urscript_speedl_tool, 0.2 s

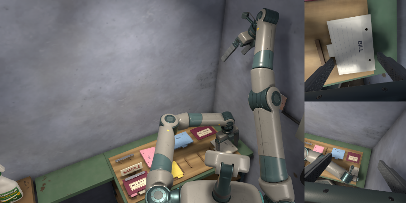R 374 638 1176, -31 86 42, 85 4 53, 128. L 404 1254 1121, 14 99 6, 89 -15 42, 119. Base. Camera 1289, -3 61 79, 100 5 0

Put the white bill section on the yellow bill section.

speedl(in_tool([0.000, 0.000, 0.000, 0.00, 0.00, 0.00]), a=5) # right
rq_move(0) # right
speedl(in_tool([0.000, 0.000, 0.000, -0.02, 0.02, 0.00]), a=5) # left
rq_move(18) # left
set_base([0.000, 0.000, 0.00])
